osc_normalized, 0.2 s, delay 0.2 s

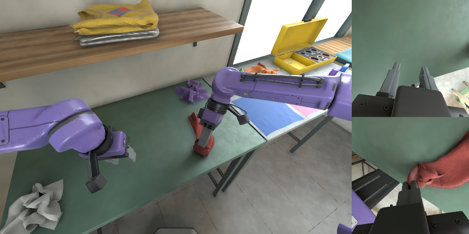R 419 -94 67, -41 27 -87, 73 -47 -49, 4. L 337 149 112, 20 -14 -97, 4 -99 15, 41. Base. Head 0 48. Camera 129 0 518, 67 0 -74, 0 -100 0

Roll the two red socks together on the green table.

[0.026, -0.013, -0.007, 0.015, 0.028, 0.001, 0.87, 0.000, 0.000, 0.000, 0.000, 0.000, 0.000, 0.14, 0.000, 0.000, 0.000, 0.000, 0.000]
